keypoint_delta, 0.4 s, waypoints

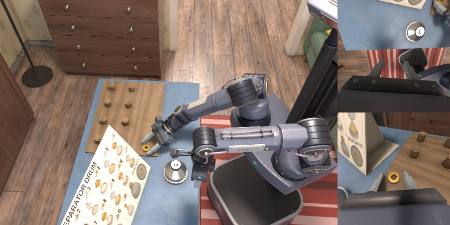R -103 1186 748, -73 59 -35, -43 0 90, 54. L 99 980 495, 0 100 0, 19 0 98, 56. Base. Camera 1213, 0 78 62, 100 0 0

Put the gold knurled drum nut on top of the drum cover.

R500500500487500529514500471 L500500500
